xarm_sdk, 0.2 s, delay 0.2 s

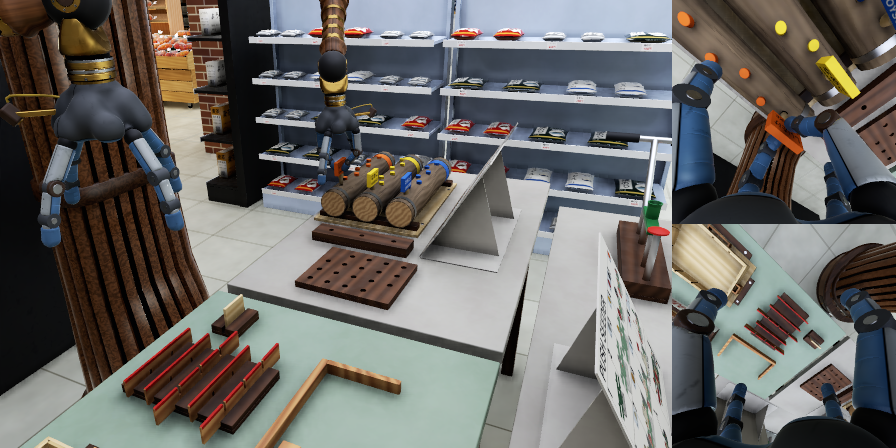R 474 -422 339, 0 0 -100, 0 100 0, 195, tips 0 -110 179, 109 0 179, 0 109 179, -109 0 179. L 403 380 154, 4 2 -100, 100 5 4, 6, tips 0 14 175, 115 0 177, 0 -11 174, -117 0 177. Base. Camera 1100 -882 621, -45 79 -41, 87 48 -2
right.set_servo_cartesian([473.7, -421.7, 339.4, -180.0, -0.1, 180.0])
right.set_gripper_position(850)
right.move_thumb(0.0, -109.6, 178.9)
right.move_index(109.4, 0.0, 179.0)
right.move_middle(0.0, 109.4, 179.0)
right.move_ring(-109.4, 0.0, 179.0)
left.set_servo_cartesian([402.9, 380.2, 153.9, 177.5, -1.3, 93.1])
left.set_gripper_position(25)
left.move_thumb(0.0, 14.3, 175.4)
left.move_index(115.3, 0.0, 176.6)
left.move_middle(0.2, -11.2, 174.4)
left.move_ring(-116.9, -0.1, 176.9)
base.move(0.0, 0.0, 0.0)

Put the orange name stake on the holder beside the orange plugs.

right.set_servo_cartesian([473.7, -421.8, 339.3, -180.0, -0.1, 180.0])
left.set_servo_cartesian([402.5, 379.5, 151.1, 177.5, -1.3, 93.1])
left.set_gripper_position(0)
left.move_thumb(0.0, 1.9, 167.2)
left.move_index(115.4, 0.0, 176.4)
left.move_middle(0.1, 6.5, 162.7)
left.move_ring(-116.5, -0.1, 177.1)
base.move(-0.1, 0.0, 0.0)
